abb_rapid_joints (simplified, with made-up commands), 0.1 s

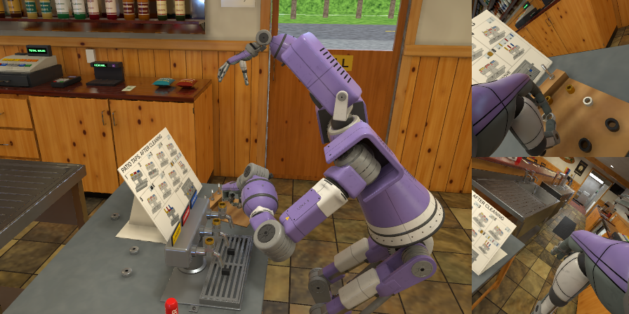R joints 16 115 36 74 118 -71 -6, 522 -453 424, 12 7 -99, 98 12 12, 96, tips 15 -12 123, 21 106 124, 4 106 125, -13 107 122. L joints 77 25 -67 117 25 -74 41, 469 -59 30, 10 -7 -99, -79 60 -12, 4, tips 18 -33 106, 18 -59 108, 6 -45 64, -10 -42 57. Torso joints 356. Base. Camera 283 1213 789, 12 -91 -40, -99 -14 0
T_ROB_R: MoveAbsJ [16.4,115.3,36.5,74.2,118.2,-70.7,-6.1], v10, fine, tool0;
T_ROB_R: g_MoveTo 96.0;
T_ROB_R: Set_thumb [15.0,-12.1,123.1];
T_ROB_R: Set_index [21.1,105.7,124.2];
T_ROB_R: Set_middle [4.0,106.4,125.3];
T_ROB_R: Set_ring [-12.5,106.7,121.6];
T_ROB_L: MoveAbsJ [76.9,24.6,-66.8,117.5,24.9,-74.2,41.0], v10, fine, tool0;
T_ROB_L: g_MoveTo 3.6;
T_ROB_L: Set_thumb [17.6,-33.0,106.4];
T_ROB_L: Set_index [18.4,-58.5,108.1];
T_ROB_L: Set_middle [6.4,-44.6,64.4];
T_ROB_L: Set_ring [-10.4,-42.0,57.4];
Set_torso [355.9];
Set_base [0.0,0.0,0.0];

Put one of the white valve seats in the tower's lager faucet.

T_ROB_R: Set_thumb [14.9,-12.0,123.1];
T_ROB_R: Set_index [21.1,105.6,124.3];
T_ROB_R: Set_ring [-12.6,106.7,121.6];
T_ROB_L: MoveAbsJ [80.5,24.2,-63.4,121.0,29.0,-80.9,42.1], v200, fine, tool0;
T_ROB_L: g_MoveTo 0.0;
T_ROB_L: Set_thumb [17.8,-35.1,104.9];
T_ROB_L: Set_index [19.2,-53.6,105.8];
T_ROB_L: Set_middle [6.3,-44.1,65.0];
T_ROB_L: Set_ring [-10.3,-41.6,57.6];
Set_base [0.1,0.1,0.0];
